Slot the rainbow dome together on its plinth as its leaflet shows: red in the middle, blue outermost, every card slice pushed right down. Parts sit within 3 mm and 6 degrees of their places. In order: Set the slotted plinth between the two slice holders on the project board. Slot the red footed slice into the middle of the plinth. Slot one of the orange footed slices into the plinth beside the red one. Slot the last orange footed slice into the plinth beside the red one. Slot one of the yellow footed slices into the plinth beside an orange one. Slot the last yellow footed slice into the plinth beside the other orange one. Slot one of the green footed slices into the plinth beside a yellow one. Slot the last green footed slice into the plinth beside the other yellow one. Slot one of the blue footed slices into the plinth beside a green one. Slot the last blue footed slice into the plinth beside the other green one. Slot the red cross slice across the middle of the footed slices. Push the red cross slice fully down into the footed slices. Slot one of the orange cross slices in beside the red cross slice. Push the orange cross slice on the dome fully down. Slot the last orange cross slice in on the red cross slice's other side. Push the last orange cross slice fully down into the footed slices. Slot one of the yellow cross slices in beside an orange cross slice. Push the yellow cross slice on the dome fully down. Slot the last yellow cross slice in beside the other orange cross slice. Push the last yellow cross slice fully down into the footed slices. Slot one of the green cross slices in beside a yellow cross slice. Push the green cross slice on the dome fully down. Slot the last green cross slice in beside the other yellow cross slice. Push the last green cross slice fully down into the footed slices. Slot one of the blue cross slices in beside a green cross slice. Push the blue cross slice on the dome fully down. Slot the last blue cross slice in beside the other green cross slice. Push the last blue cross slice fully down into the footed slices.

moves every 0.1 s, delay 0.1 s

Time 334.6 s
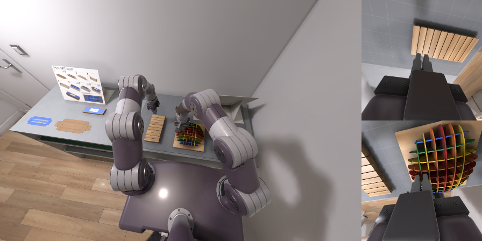C557 R500692355500600500599500484009e519579316 L450686388500600500485500401008e453580338

R501493499
R499492499
R494495500
R492499500
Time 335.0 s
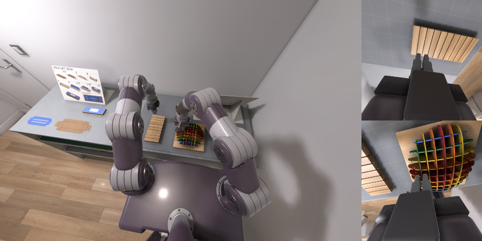C557 R500690355500600500599500484009e519577316 L450686388500600500485500401008e453580338

R494500500
R497503499
R499508499
R501509499
